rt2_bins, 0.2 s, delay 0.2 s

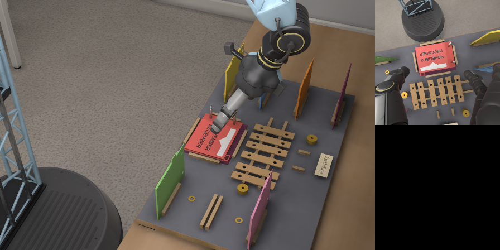R 689 27 136, -37 9 -92, 34 94 -4, 134, tips 0 -81 176, 30 124 157, 0 76 178, -30 124 157. Camera 867 -978 1002, -21 71 -67, 96 28 -1

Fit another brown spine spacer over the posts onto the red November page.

0 136 133 131 120 121 102 77 128 131 128 128 128 128 128 122 128 128 128 128
